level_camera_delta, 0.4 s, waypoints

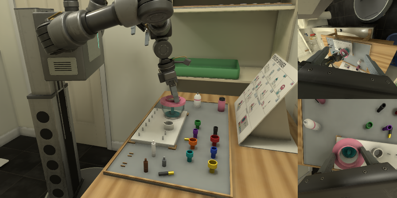R 104 325 913, 26 97 2, 4 0 -100, 78. L -47 109 1209, -7 80 -59, 53 53 66, 110. Base. Camera 440, -1 35 94, 100 2 0

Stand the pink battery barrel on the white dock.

R563489521499500500500 L500500500 B500500500
